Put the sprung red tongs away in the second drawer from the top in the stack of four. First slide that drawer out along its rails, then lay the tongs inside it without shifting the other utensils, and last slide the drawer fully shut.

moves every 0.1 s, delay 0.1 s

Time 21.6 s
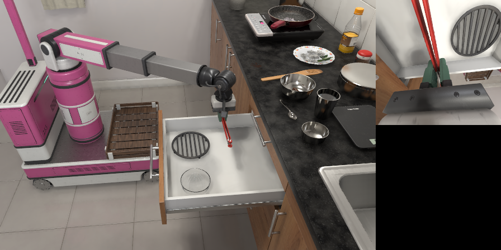C540 R533711507500600501401500489010e511661520

R514541486
R511532491
R507521495
R504510498
hold
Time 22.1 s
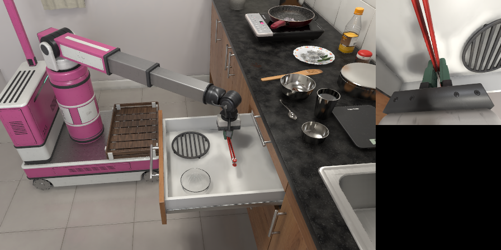C540 R539729501500600500400500490010e517678514

hold
hold
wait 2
R500507501
R500517501
R500531500
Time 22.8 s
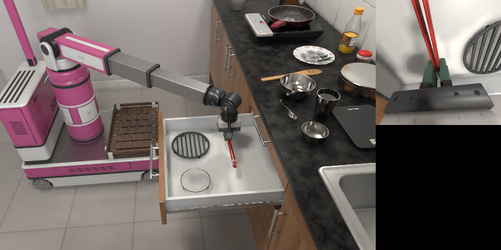C540 R539731501500600500400500490010e517680513

R500539500
R499536501
R500526501
R500514501
R500507500500500500540
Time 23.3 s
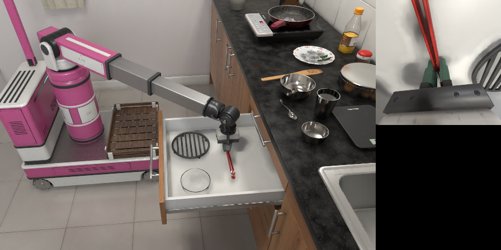C540 R539748501500600500400500490010e517696513

R500501501500500500540
R500499501500500500540
R500499501500500500523
hold
hold
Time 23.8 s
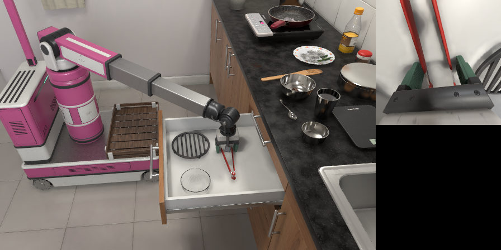C540 R539749501500600500400500490072e517697514

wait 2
R500490500
R500480500
R499465500
R498454500500500499500
R493446499500500497500
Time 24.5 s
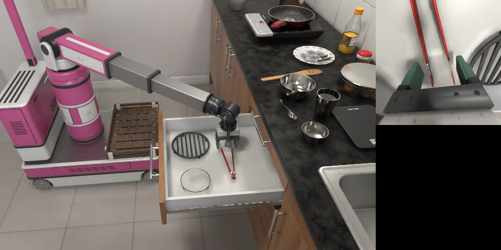C540 R538739501500600500400500490072e517691513

R488446498500500495500
R478450495501500491500
R468456491501500487500
R459465488502500485500
R454474487502500484500
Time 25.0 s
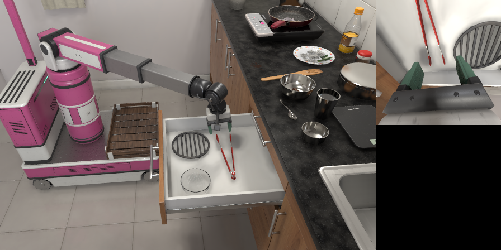C540 R528714498515599501402515490072e503668511

R451483486502500484500
R448489486501501484500
R448493485501501484500
R448496485501500483497
R448497485502500484500
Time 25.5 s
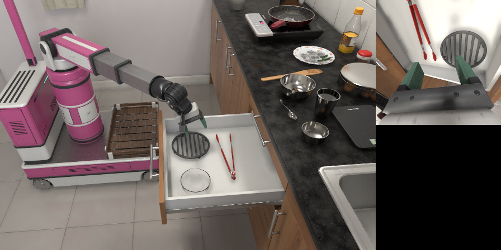C540 R504708491540591504409540492072e465664506

R447498486502500484500
R447497485501500484496
R447497485501500484492
R447497485502500484500
R448498486502500484496
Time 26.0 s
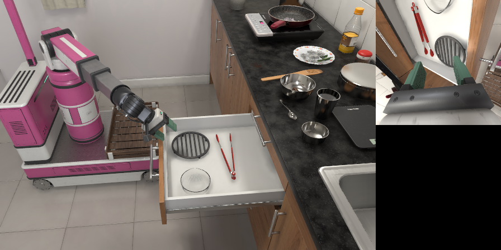C540 R474706483567574507427568493061e429670500

R448501486501500484500
R449507486501500484496
R454519487502500484500
R462530489502500485497
R475541493501500486500
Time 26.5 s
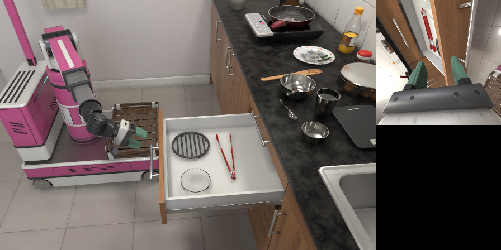C540 R448712476586550509450586495050e396683494

R488548497501500487496
R505550500501500491500
R518547502501500495497
R530536503500500498500
R534523505
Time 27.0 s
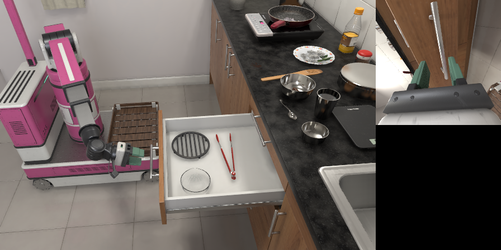C540 R448736475593534509466594497043e390711492

R529511504
R520506503
R510502501
hold
hold
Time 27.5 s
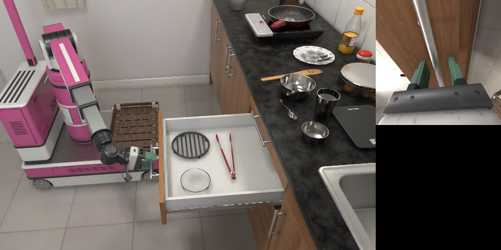C540 R459742475593534509466594497043e401718492

R500499501500500500460
R500499501500500500460
R501499501500500500460
R501498501500500500484
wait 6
R506499501
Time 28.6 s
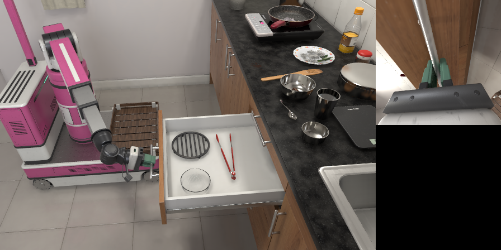C540 R459742476594534509466594497012e401718492

R513499502
R524499503
R534499504
R543499505
R550499506
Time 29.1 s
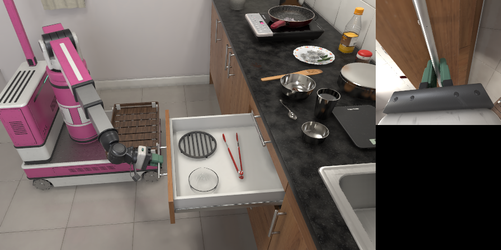C540 R469742477593534509466594497012e408718492

R554499506
R555499506
R554499506
R554499506
R554499506
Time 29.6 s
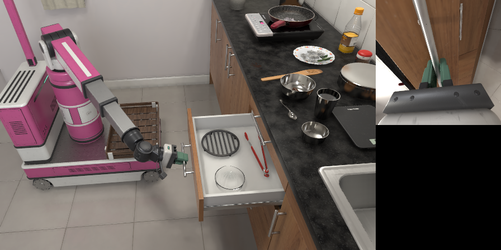C540 R497742479593535509466594497012e433718493

R555499506
R555499506
R555499506
R554499506
R554499506
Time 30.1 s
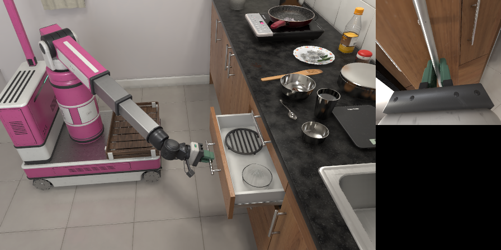C540 R525742482593535509465594497012e459719495

R554499506
R555499506
R554499506
R553499506
R547499505
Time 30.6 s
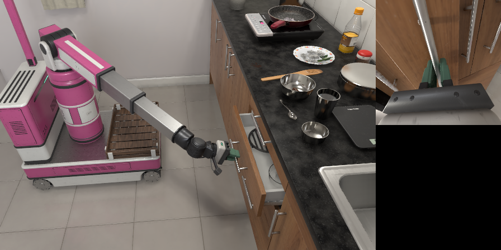C540 R553742485593535509465594497012e485719496

R540499504
R530499503
R521499502
R514499501
R509499501
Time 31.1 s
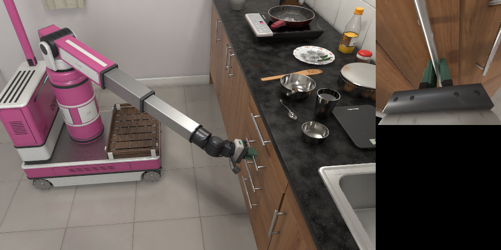C540 R570742487593535509466594497012e504720496

hold
hold
R503499500500500500528
hold
hold
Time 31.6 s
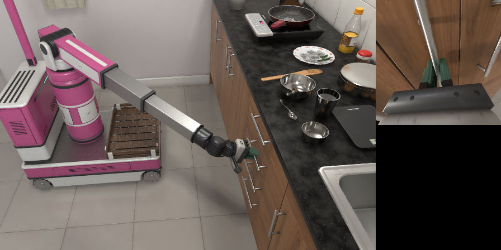C540 R571742487593535509466594497017e505720497

hold
hold
hold
R495497501
R489495500
R478491498500500500522
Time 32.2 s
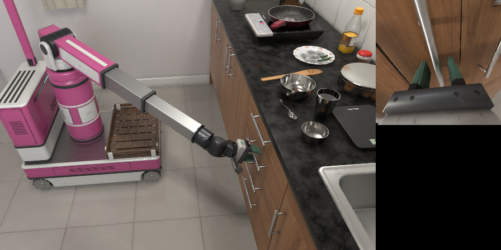C540 R572742486593535509466594497040e506719496

R466486497
R458483496500500500540
R455482496500500500532
R462485497500500500514
R472488497
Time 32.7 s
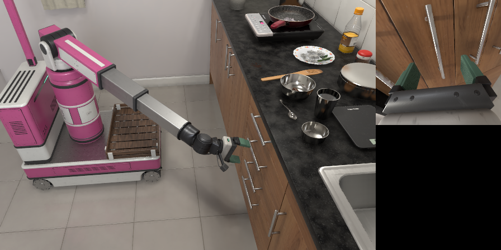C540 R556736485593535509466594497090e489714496

R484492498
hold
hold
hold
hold
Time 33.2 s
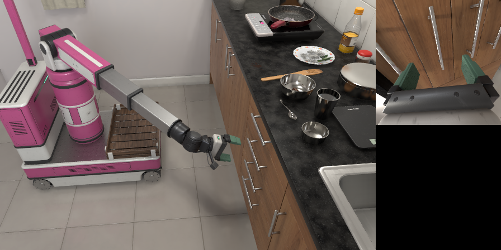C540 R546732484593535509466594497094e481711495

R500499501
hold
hold
hold
hold
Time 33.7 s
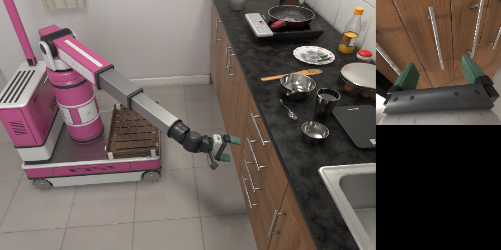C540 R546732484593535509466594497094e481711495

hold
hold
hold
hold
hold
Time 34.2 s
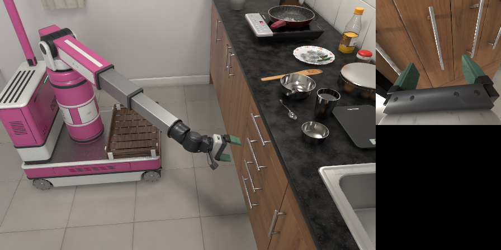C540 R546732484593535509466594497094e481711495

done
